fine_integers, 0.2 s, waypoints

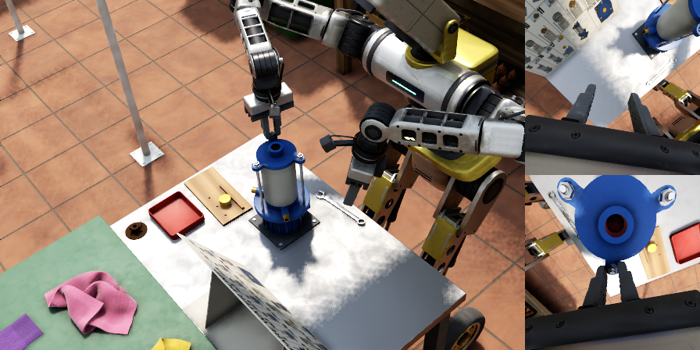R 359 -205 278, 0 0 -100, 97 -24 0, 18. L 388 114 337, 15 -21 -97, -80 -59 0, 50. Base. Camera 1080 853 1438, -38 -59 -71, -78 62 -10
35865,-20454,27800,24669,19399,-33,1773,38850,11417,33662,26833,-13538,3524,4982,0,0,0

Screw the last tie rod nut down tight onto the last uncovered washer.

35863,-20444,27817,24705,19349,-24,0,38846,11423,33666,26833,-13537,3527,4982,7,-3,0
